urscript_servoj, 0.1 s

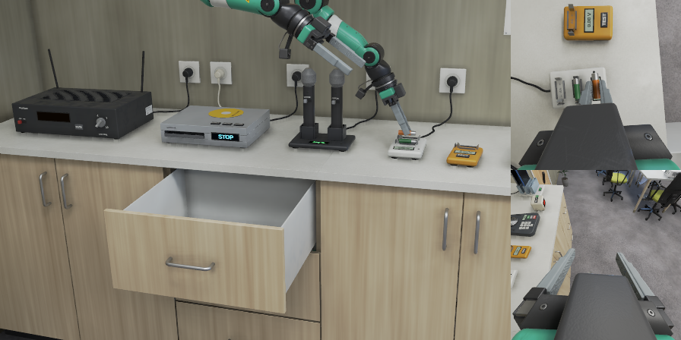R joints -2 -57 139 -3 -26 4, 191 -199 602, 83 0 -56, 0 -100 0, 80. L joints 7 -22 79 -2 -31 3, 199 228 331, 43 7 -90, 15 -99 0, 13. Torso joints 579. Base. Camera 742 -1683 916, -46 82 -34, 88 47 -4
servoj([-0.0294, -1.0011, 2.4189, -0.0535, -0.4478, 0.0626]) # right
rq_move(0) # right
servoj([0.1219, -0.3849, 1.3740, -0.0303, -0.5379, 0.0545]) # left
rq_move(214) # left
set_torso([0.579])
set_base([0.000, 0.000, 0.0000])

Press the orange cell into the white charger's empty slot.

servoj([-0.0549, -1.0002, 2.4193, -0.1069, -0.4505, 0.1245]) # right
servoj([0.1133, -0.3841, 1.3738, -0.0347, -0.5386, 0.0667]) # left
rq_move(255) # left
set_base([-0.007, 0.048, 0.0014])
